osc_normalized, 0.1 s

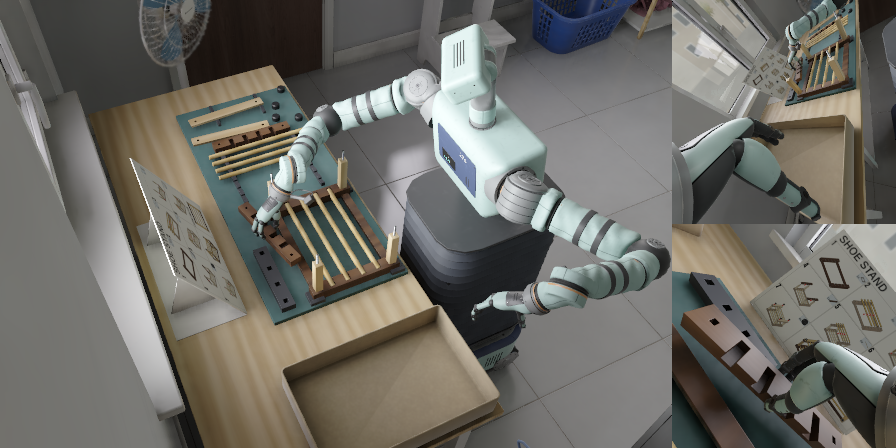R 614 -133 73, 0 0 -100, 98 21 0, 29, tips 10 19 106, 18 60 107, 2 60 108. L 299 463 281, 0 0 -100, -76 64 0, 81, tips 13 10 103, 18 -89 104, 3 -90 105. Base. Camera 952 994 1489, -28 -58 -76, -91 42 1

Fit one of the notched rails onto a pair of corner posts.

[-0.045, 0.063, 0.073, 0.012, -0.004, 0.188, 0.66, 0.000, 0.000, 0.000, 0.000, 0.000, 0.000, 0.000, 0.000, 0.000, 0.000, 0.000, 0.000, 0.000, 0.000, 0.000, -1.00, 0.000, 0.000, 0.000, 0.000, 0.000, 0.000, 0.000, 0.000, 0.000, 0.000, 0.000, 0.000]
